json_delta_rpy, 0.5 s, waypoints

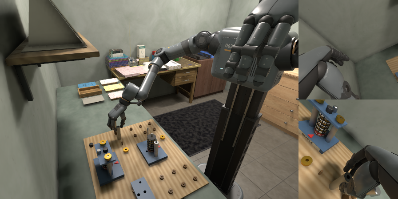R 575 -380 98, 1 1 -100, 100 -5 1, 25, tips 17 26 124, 25 68 124, 6 68 124, -13 41 66. L 580 180 586, 0 0 -100, -100 -1 0, 96, tips 17 13 122, 29 -106 123, 6 -107 125, -18 -107 121. Base. Camera 917 281 674, -57 -66 -48, -76 65 1

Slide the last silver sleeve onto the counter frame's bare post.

{"right": {"position": {"x": -0.2, "y": -0.2, "z": 0.6}, "rotation": {"roll": -0.1, "pitch": -0.1, "yaw": 0.0}, "grip": 0.12, "thumb": {"thumb_x": -0.5, "thumb_y": 5.6, "thumb_z": 0.1}, "index": {"index_x": -0.3, "index_y": -4.7, "index_z": 0.1}, "middle": {"middle_x": 0.0, "middle_y": -7.5, "middle_z": 0.0}, "ring": {"ring_x": -0.2, "ring_y": 0.0, "ring_z": -0.6}}, "left": {"position": {"x": -0.5, "y": 0.6, "z": 0.3}}, "base": {"forward": 0.2, "left": 0.0, "turn_left": 0.0}}
